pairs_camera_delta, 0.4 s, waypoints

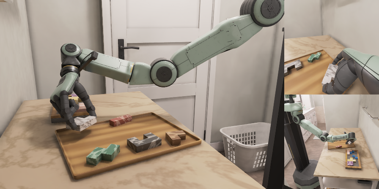R -184 76 729, 49 87 -1, -42 22 -88, 50, tips 19 9 149, 19 104 150, 8 53 78, -13 50 70. Base. Camera 316, -1 -97 -25

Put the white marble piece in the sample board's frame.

position x=-15 y=-16 z=+25 rotation rx=+0.1 ry=+11.0 rz=+3.0 grip=-14 thumb thumb_x=+3 thumb_y=+41 thumb_z=-7 index index_x=+5 index_y=-41 index_z=-6 middle middle_x=+0 middle_y=+1 middle_z=-2 ring ring_x=+0 ring_y=+3 ring_z=-3 | base forward=+1 left=+0 turn_left=+0.0
